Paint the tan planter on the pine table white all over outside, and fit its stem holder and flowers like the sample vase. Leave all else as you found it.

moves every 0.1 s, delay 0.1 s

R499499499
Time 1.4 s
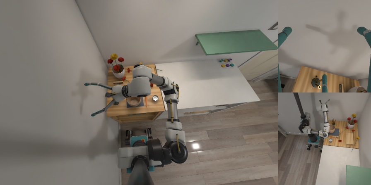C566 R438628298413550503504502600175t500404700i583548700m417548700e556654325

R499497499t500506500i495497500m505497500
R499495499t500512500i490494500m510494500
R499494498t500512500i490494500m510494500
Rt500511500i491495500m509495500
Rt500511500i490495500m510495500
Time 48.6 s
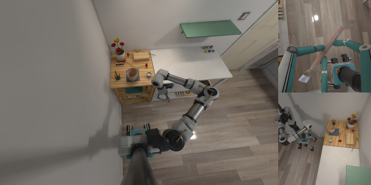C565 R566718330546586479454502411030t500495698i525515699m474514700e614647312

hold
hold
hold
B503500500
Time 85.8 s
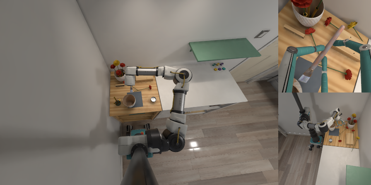C566 R473709383493582557599501512030t500495698i525515699m474514700e565627334

R494504494
hold
hold
hold
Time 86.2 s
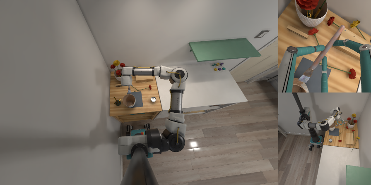C566 R470710382494583556600501510030t500495698i525515699m474514700e561628335

R495499493500497500500
R492500487500495499500
R492501488500495499500
R494505492
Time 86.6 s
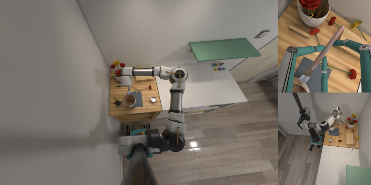C566 R469710380492583556599501512030t500495698i525515699m474514700e560628335

R497512498498499500500
R498521501496500500500
R499527502495500500500
R499531501494500500500
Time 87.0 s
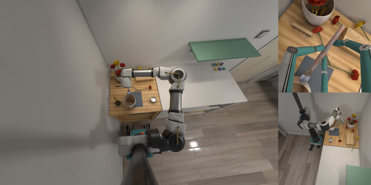C566 R467714379491584554599501515030t500495698i525515699m474514700e559630336

R499533500494500500500
R499533499494500500500
R500533497494500499500
R499533495494500499500
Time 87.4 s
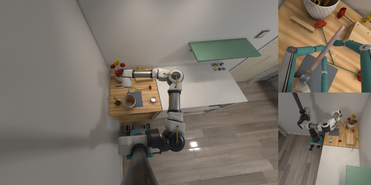C566 R467725379492587548599502514030t500495698i525515699m474514700e559637337

R499534494494500499500e498518503
R500534493494500500500
R500533492495500500500
R500531491495500500500
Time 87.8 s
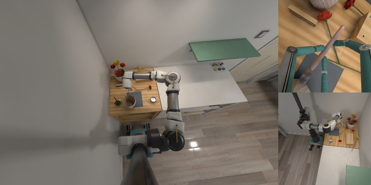C566 R468738378492591541599502514030t500495698i525515699m474514700e557644339

R500524492496500500500
R498516495497498500500
R489507496499492500500
R479502496500486500500
